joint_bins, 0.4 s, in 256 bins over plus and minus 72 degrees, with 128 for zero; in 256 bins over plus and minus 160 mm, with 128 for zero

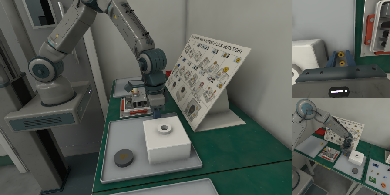R joints 2 44 -40 101 37 48 -60, 509 -264 18, 0 0 -100, -1 100 0, 30. Torso joints 449. Base. Camera 447 -750 376, 6 88 -47, 99 -11 -9

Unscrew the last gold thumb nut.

128 127 127 128 127 129 129 71 128 128 128 128
